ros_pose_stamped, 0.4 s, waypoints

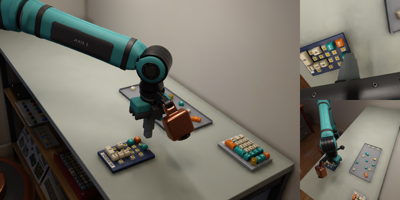R 569 -469 63, 0 0 -100, 100 -2 0, 0. Camera 138 -1164 658, 45 73 -51, 87 -48 8
pose: {position: {x: 0.5694, y: -0.4689, z: 0.0627}, orientation: {x: 0.714, y: 0.700, z: -0.001, w: 0.001}}
gripper: {position: 0.0000}

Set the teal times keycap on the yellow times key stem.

pose: {position: {x: 0.6593, y: -0.4154, z: 0.0735}, orientation: {x: 0.903, y: 0.430, z: -0.003, w: -0.001}}
gripper: {position: 0.0260}
